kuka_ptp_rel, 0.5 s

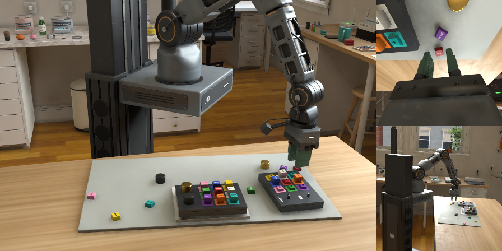R joints 18 51 101 0 28 121, 493 -144 842, 0 0 -100, -65 76 0, 30. Torso joints 572. Base. Camera 664 -1269 1392, -38 84 -38, 91 41 1

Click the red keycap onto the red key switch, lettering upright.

PTP_REL {A1 0.08, A2 2.95, A3 -1.29, A4 0.01, A5 -1.66, A6 -0.09}
